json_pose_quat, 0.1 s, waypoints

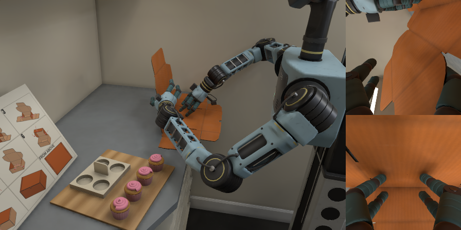R 480 -274 888, 60 6 -80, -10 99 0, 58, tips 18 -37 131, 19 36 131, -19 37 131, -19 -37 131. L 543 -130 1012, 31 -95 0, 66 21 -72, 93, tips 18 54 131, 19 -55 131, -19 -55 131, -19 55 131. Base. Camera 242 933 1463, 22 -87 -45, -97 -26 3
{"right": {"position": [0.480, -0.274, 0.888], "rotation": [0.315, -0.048, 0.948, 0.017], "gripper": 0.058, "thumb": [0.018, -0.037, 0.131], "index": [0.019, 0.036, 0.131], "middle": [-0.019, 0.037, 0.131], "ring": [-0.019, -0.037, 0.131]}, "left": {"position": [0.543, -0.130, 1.012], "rotation": [0.364, 0.156, 0.688, -0.608], "gripper": 0.093, "thumb": [0.018, 0.054, 0.131], "index": [0.019, -0.055, 0.131], "middle": [-0.019, -0.055, 0.131], "ring": [-0.019, 0.055, 0.131]}, "base": [0.000, 0.000, 0.000]}

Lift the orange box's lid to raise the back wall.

{"right": {"position": [0.480, -0.274, 0.881], "rotation": [0.308, -0.048, 0.950, 0.017], "thumb": [0.018, -0.034, 0.131], "index": [0.019, 0.039, 0.132], "middle": [-0.019, 0.038, 0.131]}, "left": {"position": [0.492, -0.133, 1.002], "rotation": [0.443, 0.297, 0.625, -0.570], "gripper": 0.092, "thumb": [0.019, 0.052, 0.131], "index": [0.019, -0.056, 0.131]}, "base": [0.000, -0.001, 0.001]}
